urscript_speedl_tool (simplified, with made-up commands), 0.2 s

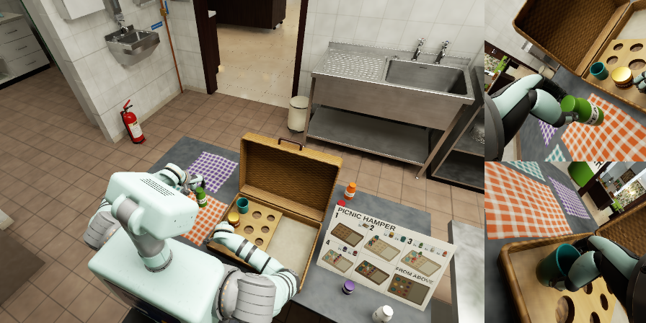R -132 1075 613, -2 100 0, -3 0 100, 49, tips 12 11 104, 18 73 105, 4 73 105. L -235 897 739, -1 100 0, -66 0 -75, 24, tips 12 -19 104, 16 -58 105, 3 -55 105. Base. Camera 1944, -3 70 71, 100 5 0

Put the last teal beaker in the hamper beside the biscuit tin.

right: speedl(in_tool([0.002, -0.001, 0.025, 0.00, 0.00, 0.00]), a=5)
right: rq_move(148)
right: set_thumb([0.000, 0.000, 0.000])
right: set_index([0.000, 0.000, 0.000])
right: set_middle([0.000, 0.000, 0.000])
left: speedl(in_tool([0.000, 0.000, 0.000, 0.00, 0.00, 0.00]), a=5)
left: rq_move(228)
left: set_thumb([0.000, 0.000, 0.000])
left: set_index([0.000, 0.000, 0.000])
left: set_middle([0.000, 0.000, 0.000])
set_base([0.000, 0.000, 0.00])
